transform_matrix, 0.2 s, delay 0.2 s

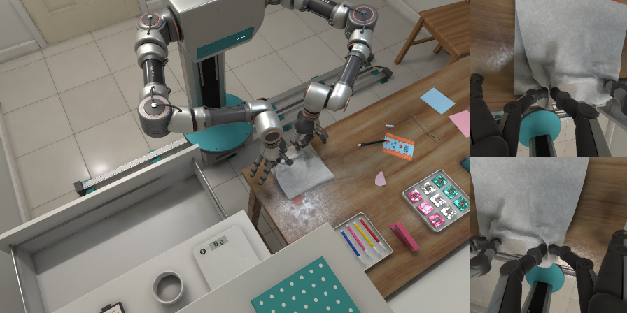R 627 -71 794, 10 19 -98, 20 -97 -17, 0, tips 0 -11 145, 23 100 132, 0 7 145, -23 99 132. L 612 52 782, 20 -22 -96, -6 -98 21, 1, tips 0 11 145, 23 -100 131, 0 -8 145, -23 -34 149. Base. Camera 1044 -498 1857, -42 25 -87, 50 86 1
right matrix: 0.975 0.200 0.099 0.627 0.179 -0.966 0.188 -0.071 0.134 -0.165 -0.977 0.794; gripper: 0.000; thumb: 0.000 -0.011 0.145; index: 0.023 0.100 0.132; middle: 0.000 0.007 0.145; ring: -0.023 0.099 0.132
left matrix: 0.979 -0.060 0.195 0.612 -0.017 -0.976 -0.219 0.052 0.204 0.212 -0.956 0.782; gripper: 0.001; thumb: 0.000 0.011 0.145; index: 0.023 -0.100 0.131; middle: 0.000 -0.008 0.145; ring: -0.023 -0.034 0.149
base: 0.000 0.000 0.000

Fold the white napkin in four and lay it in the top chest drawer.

right matrix: 0.975 0.200 0.099 0.628 0.179 -0.966 0.188 -0.071 0.133 -0.166 -0.977 0.794; thumb: 0.000 -0.008 0.144; index: 0.023 0.102 0.129; middle: 0.000 0.001 0.142
left matrix: 0.951 -0.079 0.299 0.611 -0.011 -0.974 -0.224 0.050 0.309 0.210 -0.927 0.779; gripper: 0.000; thumb: 0.000 0.008 0.144; middle: 0.000 0.000 0.142; ring: -0.023 -0.046 0.143
